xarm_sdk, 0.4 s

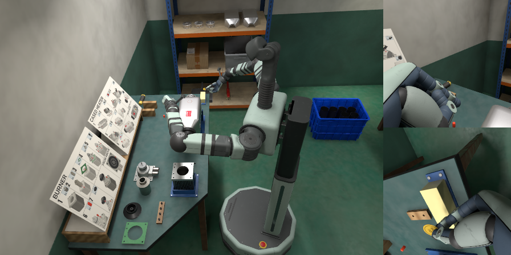R 537 -508 870, 78 62 -3, -4 -1 -100, 0, tips 13 34 105, 14 44 106, 6 37 59, -8 34 52. L 592 -100 1060, -2 -79 -61, -95 21 -23, 0, tips 18 -37 68, 15 -38 104, 5 -37 62, -8 -34 55. Base. Camera -79 1054 2060, 32 -66 -68, -92 -38 -7
right.set_servo_cartesian([537.2, -507.6, 870.2, -91.9, 1.1, -51.7])
right.set_gripper_position(0)
right.move_thumb(12.6, 34.4, 105.0)
right.move_index(14.0, 43.6, 105.7)
right.move_middle(5.5, 36.5, 58.7)
right.move_ring(-8.4, 33.9, 52.0)
left.set_servo_cartesian([592.2, -99.8, 1059.6, -158.9, -49.4, -118.5])
left.set_gripper_position(0)
left.move_thumb(18.0, -36.8, 67.7)
left.move_index(15.1, -37.8, 103.8)
left.move_middle(5.2, -36.6, 62.4)
left.move_ring(-8.4, -33.8, 55.3)
base.move(0.0, 0.0, 0.0)

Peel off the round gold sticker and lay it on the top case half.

right.set_servo_cartesian([538.8, -437.7, 927.8, -92.9, 6.3, -55.2])
right.set_gripper_position(5)
right.move_thumb(13.5, 40.5, 103.2)
right.move_index(14.8, 38.3, 103.7)
right.move_middle(5.5, 36.5, 59.3)
right.move_ring(-8.4, 33.8, 52.7)
left.set_servo_cartesian([592.6, -99.9, 1059.5, -159.0, -49.4, -118.4])
left.move_thumb(17.8, -37.3, 67.9)
left.move_index(14.8, -39.8, 104.5)
left.move_middle(5.2, -36.6, 62.3)
left.move_ring(-8.4, -33.8, 55.2)
base.move(-0.1, 0.0, 0.0)
